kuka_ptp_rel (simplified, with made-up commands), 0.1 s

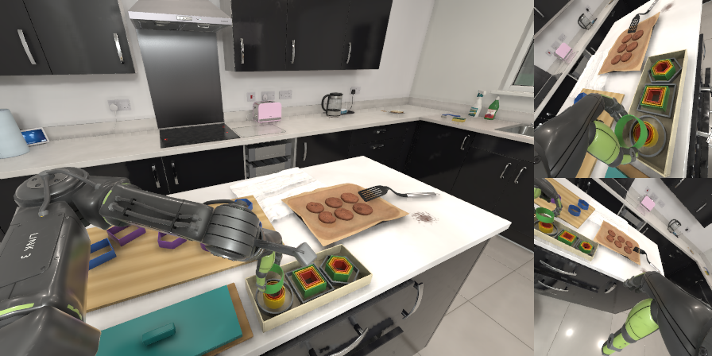R joints 84 55 -42 106 -88 96 -170, 449 -231 1197, 0 0 -100, 76 65 0, 96, tips 15 -12 123, 21 106 124, 4 106 125, -13 107 122, -28 104 102. L joints 106 64 -99 141 60 -86 89, 392 220 1035, 1 0 -100, -98 -19 -1, 54, tips 16 -11 125, 24 -81 125, 6 -79 125, -10 -43 56, -22 -42 51. Torso joints 441. Base. Camera 101 47 1439, 76 46 -46, 52 -86 0

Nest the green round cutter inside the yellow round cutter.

L: PTP_REL {A1 -0.82, A2 -0.62, A3 -0.38, A4 0.06, A5 -1.10, A6 0.03, A7 0.88}
L: GRIP(39.2)
